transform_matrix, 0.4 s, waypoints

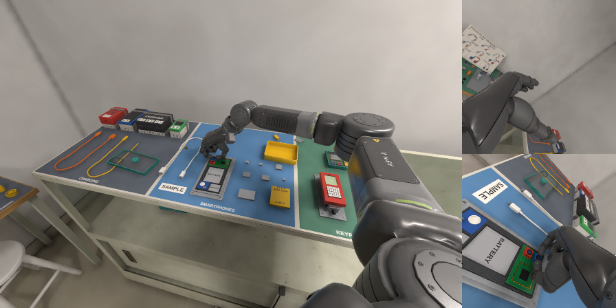R 558 -275 11, 2 -2 -100, 72 70 0, 3, tips 18 33 106, 19 58 107, 7 45 65, -10 42 58, -22 41 52. L 411 405 376, 80 -59 -1, -59 -80 -4, 96, tips 15 12 123, 21 -106 124, 4 -106 125, -13 -107 122, -28 -104 102. Base. Head -32 39. Camera 65 -45 469, 66 -41 -63, -52 -85 0
right matrix: -0.695 0.719 0.022 0.558 0.719 0.695 -0.019 -0.275 -0.029 0.003 -1.000 0.011; gripper: 0.003; thumb: 0.018 0.033 0.106; index: 0.019 0.058 0.107; middle: 0.007 0.045 0.065; ring: -0.010 0.042 0.058; little: -0.022 0.041 0.052
left matrix: -0.022 -0.595 0.804 0.411 -0.039 -0.803 -0.595 0.405 0.999 -0.045 -0.006 0.376; gripper: 0.096; thumb: 0.015 0.012 0.123; index: 0.021 -0.106 0.124; middle: 0.004 -0.106 0.125; ring: -0.013 -0.107 0.122; little: -0.028 -0.104 0.102
base: 0.000 0.000 0.000
head: -0.551 0.675

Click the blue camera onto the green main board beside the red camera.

right matrix: -0.695 0.719 0.020 0.558 0.718 0.695 -0.021 -0.276 -0.029 -0.001 -1.000 0.012; gripper: 0.000; thumb: 0.018 0.034 0.106; index: 0.019 0.057 0.107; ring: -0.010 0.041 0.058; little: -0.021 0.041 0.052
left matrix: -0.024 -0.595 0.804 0.411 -0.040 -0.803 -0.595 0.405 0.999 -0.046 -0.005 0.376
head: -0.550 0.675
